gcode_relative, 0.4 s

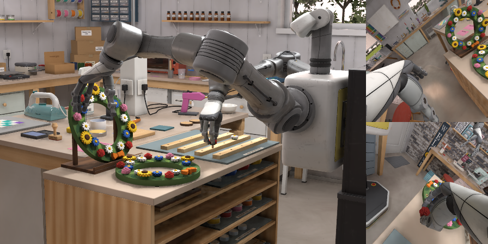R 481 -85 962, -1 -1 -100, -10 99 -1, 20, tips 16 32 134, 26 69 136, 5 68 135, -11 47 60. L 523 497 1152, 0 0 -100, -100 0 0, 104, tips 9 10 133, 25 -112 135, 6 -113 135, -11 -113 131. Base. Camera -546 1704 1421, 53 -82 -19, -84 -54 1

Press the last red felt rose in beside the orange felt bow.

T1 G91 G1 X-3.9 Y90.9 Z-6.1 A-0.3 B0.0 C0.6 S5.0
T1 M100 (thumb) -1.0 0.0 1.0
T2 G91 G1 X0.0 Y0.4 Z-0.2
